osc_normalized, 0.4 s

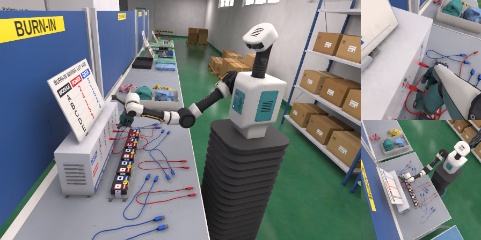R 637 -315 973, 46 21 -86, -23 -91 -34, 13, tips 18 27 106, 17 67 108, 7 43 72, -10 41 62, -22 40 57. Base. Camera 673 855 1619, -30 -84 -44, -95 30 8

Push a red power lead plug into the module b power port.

[-0.144, -0.031, 0.234, 0.000, 0.000, 0.000, 0.79, -0.002, 0.017, -0.006, 0.001, -0.020, -0.004, 0.000, 0.000, 0.000, 0.002, -0.004, 0.013, -0.001, -0.001, 0.007, 0.000, 0.000, 0.000]
